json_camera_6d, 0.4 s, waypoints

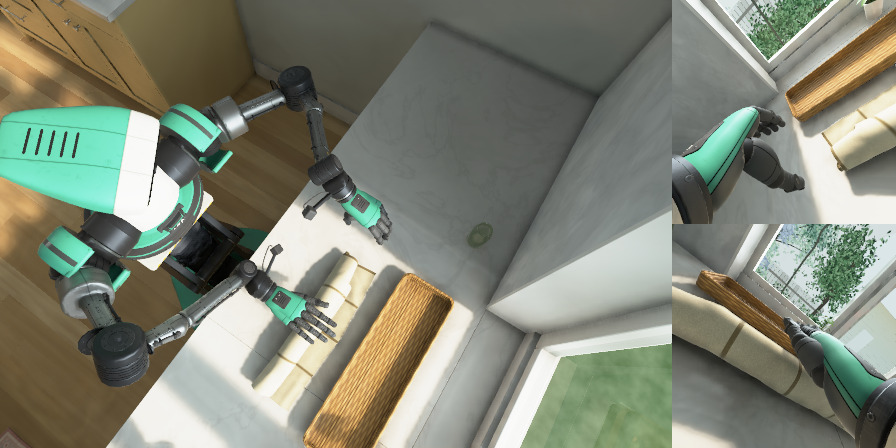R -69 252 1122, 43 56 71, 71 27 -65, 29, tips 56 103 75, 27 141 100, 4 153 101, -18 145 98, -40 123 85. L 75 18 1078, 11 42 90, -83 -46 31, 87, tips 15 4 124, 21 -98 126, 4 -98 125, -12 -97 121, -27 -95 107. Base. Camera 2082, -2 -36 -93
{"right": {"position": [-0.069, 0.252, 1.122], "rotation": [0.554, -0.782, 0.285, 0.713, 0.269, -0.648], "gripper": 0.029, "thumb": [0.056, 0.103, 0.075], "index": [0.027, 0.141, 0.100], "middle": [0.004, 0.153, 0.101], "ring": [-0.018, 0.145, 0.098], "little": [-0.040, 0.123, 0.085]}, "left": {"position": [0.075, 0.018, 1.078], "rotation": [-0.542, 0.785, -0.300, -0.834, -0.457, 0.311], "gripper": 0.087, "thumb": [0.015, 0.004, 0.124], "index": [0.021, -0.098, 0.126], "middle": [0.004, -0.098, 0.125], "ring": [-0.012, -0.097, 0.121], "little": [-0.027, -0.095, 0.107]}, "base": [0.000, 0.000, 0.000]}

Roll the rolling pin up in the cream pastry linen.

{"right": {"position": [-0.096, 0.235, 1.130], "rotation": [0.558, -0.781, 0.281, 0.712, 0.276, -0.646], "gripper": 0.029, "thumb": [0.056, 0.103, 0.075], "index": [0.027, 0.145, 0.096], "middle": [0.004, 0.153, 0.101], "ring": [-0.018, 0.144, 0.098], "little": [-0.040, 0.123, 0.085]}, "left": {"position": [0.075, 0.018, 1.078], "rotation": [-0.542, 0.785, -0.299, -0.834, -0.457, 0.310], "gripper": 0.087, "thumb": [0.015, 0.004, 0.124], "index": [0.021, -0.098, 0.126], "middle": [0.004, -0.098, 0.125], "ring": [-0.012, -0.097, 0.122], "little": [-0.028, -0.098, 0.105]}, "base": [0.000, 0.000, 0.000]}
